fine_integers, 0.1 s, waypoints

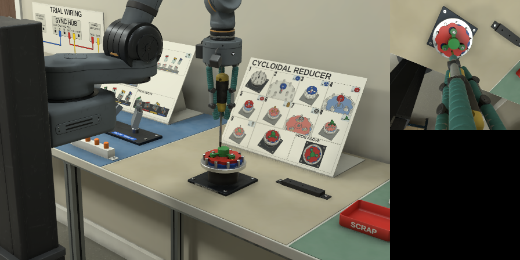R 467 -114 203, 0 -1 -100, 96 -29 1, 26. Base. Camera -650 -1079 655, 69 65 -32, 69 -72 1
46727,-11404,20338,25170,18629,-82,2585,0,0,0

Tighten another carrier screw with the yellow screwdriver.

46173,-9961,20005,18246,25547,-117,0,-1,48,1
